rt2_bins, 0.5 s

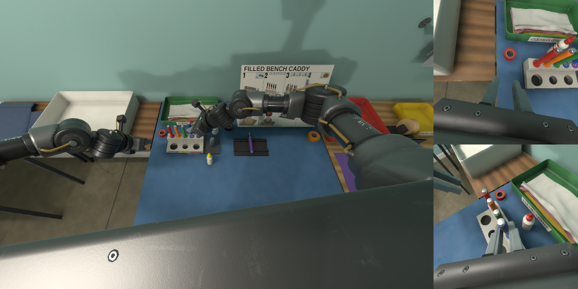R 564 45 118, 34 62 -71, 88 -48 0, 13. L 533 251 106, 53 -21 -82, -35 -94 1, 28. Camera 117 -9 703, 51 -7 -86, -14 -99 0

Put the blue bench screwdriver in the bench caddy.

0 128 128 112 128 128 128 255 128 128 128 128 128 128 191
